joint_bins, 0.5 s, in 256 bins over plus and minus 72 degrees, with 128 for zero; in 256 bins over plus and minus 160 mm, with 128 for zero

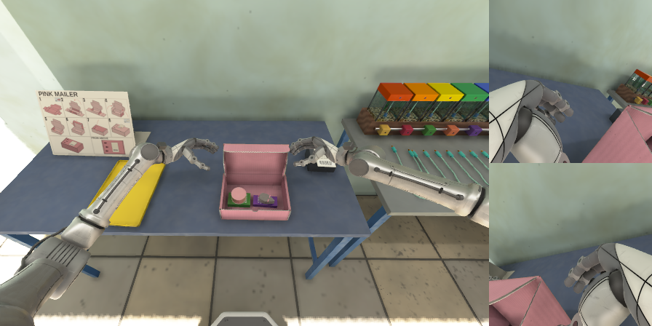R joints 37 62 -56 104 86 -12 49, 653 -185 190, -4 87 -50, 100 5 -1, 54, tips 13 16 134, 25 86 136, 6 86 135, -11 86 131. L joints 25 32 -20 93 82 -48 27, 672 127 162, -15 -87 -47, -99 17 1, 85, tips 10 0 134, 24 -102 135, 6 -102 135, -12 -102 131. Torso joints 832. Base. Head 0 48. Camera 134 -1 729, 67 0 -74, 0 -100 0

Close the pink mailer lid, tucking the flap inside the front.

143 135 131 146 93 97 151 133 128 128 128 128 128 128 128 128 128 128 128 128 151 126 125 94 148 103 82 254 127 133 127 128 123 128 128 122 128 128 123 128 128 128 128 128 128 128
